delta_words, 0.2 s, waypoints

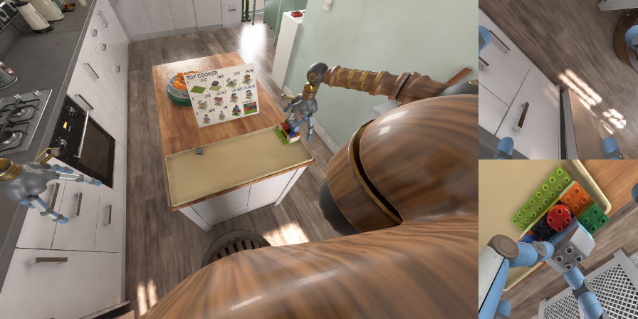R 323 655 646, 0 100 0, 92 0 39, 24, tips 0 -20 178, 116 0 177, -1 23 178, -116 0 176. L -683 607 217, 0 100 0, 91 0 42, 195, tips 0 110 179, 110 0 179, 0 -110 179, -110 0 179. Camera 770, 0 85 53, 100 0 0

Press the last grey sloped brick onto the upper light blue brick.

R down 13 near 1 tipaway 0 close 15t500527482i500500500m501460472r500500500 L right 0
